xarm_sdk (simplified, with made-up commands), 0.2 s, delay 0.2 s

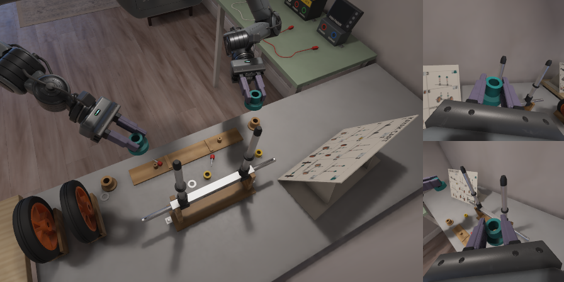R 496 -275 359, 63 61 -48, 70 -71 1, 32. L 512 69 367, 95 -30 -10, -30 -95 -2, 33. Base. Camera 866 -291 885, -45 29 -84, 48 88 4
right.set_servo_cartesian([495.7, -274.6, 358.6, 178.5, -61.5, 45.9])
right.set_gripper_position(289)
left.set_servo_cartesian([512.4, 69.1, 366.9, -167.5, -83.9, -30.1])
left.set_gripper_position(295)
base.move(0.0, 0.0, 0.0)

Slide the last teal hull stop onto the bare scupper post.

right.set_servo_cartesian([557.3, -243.7, 431.8, 178.7, -61.5, 43.5])
right.set_gripper_position(0)
left.set_servo_cartesian([573.7, 33.3, 430.2, -176.8, -81.9, -21.8])
left.set_gripper_position(0)
